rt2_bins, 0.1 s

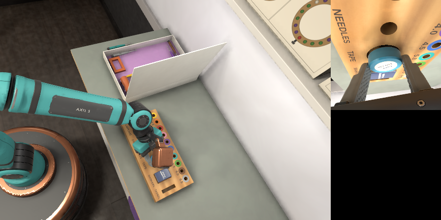R 500 -401 842, 4 -59 -81, 100 7 0, 50. Camera 230 -516 1743, 43 25 -87, 74 -64 18

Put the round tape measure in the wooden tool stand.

0 128 128 127 128 128 128 163
